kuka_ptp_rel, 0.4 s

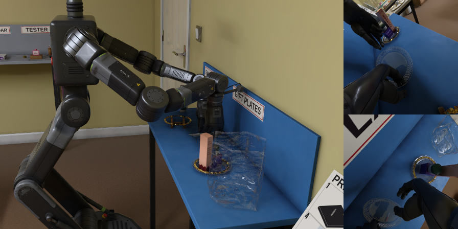R joints 50 33 -46 78 57 -96 119, 523 -211 87, 0 67 -75, 0 -75 -67, 26, tips 15 26 125, 24 67 126, 6 67 125, -9 40 66, -22 39 60. L joints 61 1 -72 43 83 -62 -58, 523 -50 19, 0 14 -99, 0 99 14, 14, tips 15 -32 125, 23 -60 125, 6 -61 125, -10 -40 66, -21 -39 60. Torso joints 362. Base. Camera 41 -1552 648, 21 92 -33, 98 -22 1

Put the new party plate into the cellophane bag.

R: PTP_REL {A1 -1.09, A2 -2.66, A3 -1.15, A4 -1.60, A5 -1.93, A6 2.04, A7 1.02}
R: GRIP(25.6)
L: PTP_REL {A1 0.01, A2 -0.04, A3 -0.02, A4 -0.01, A5 -0.03, A6 0.00, A7 0.05}
L: GRIP(14.3)
L: SET_index({index_x 0.7, index_y -0.7, index_z 1.2})
